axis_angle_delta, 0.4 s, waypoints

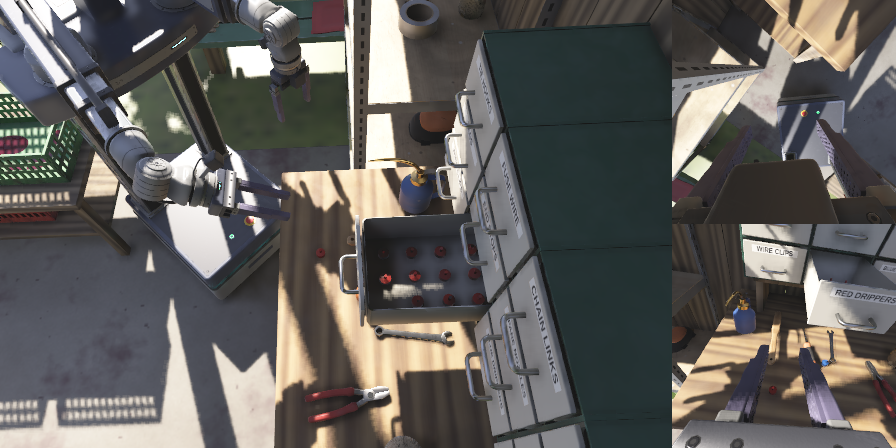R 717 -91 1145, 63 63 -46, 72 -69 4, 37. L 459 170 1016, 0 0 -100, 0 -100 0, 80. Camera 1128 -340 1928, -35 32 -88, 73 68 -3

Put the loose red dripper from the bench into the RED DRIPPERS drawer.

right position: -0.4 0.2 0.0; rotation: 0.61 0.67 -0.43 2.6
left position: 0.0 0.0 0.0
